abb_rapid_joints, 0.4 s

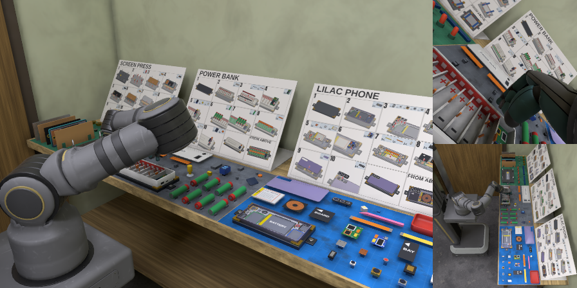R joints 51 67 88 131 -127 69 94, 482 143 59, 25 1 -97, 97 4 25, 0, tips 18 37 68, 15 40 104, 5 36 63. Torso joints 488. Base. Camera -188 -601 494, 74 57 -37, 60 -80 -2
MoveAbsJ [50.5,66.8,88.4,131.3,-127.3,69.0,94.2], vmax, fine, tool0;
g_MoveTo 0.0;
Set_thumb [18.0,37.3,67.7];
Set_index [14.6,39.5,104.4];
Set_middle [4.8,36.5,62.7];
Set_torso [487.9];
Set_base [0.0,0.0,0.0];

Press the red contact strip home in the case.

MoveAbsJ [37.2,68.0,84.1,128.5,-132.5,78.4,104.2], vmax, fine, tool0;
Set_thumb [17.6,36.9,67.6];
Set_index [15.0,39.3,104.4];
Set_middle [4.8,36.5,62.6];
Set_torso [488.9];
Set_base [0.2,-0.1,0.0];
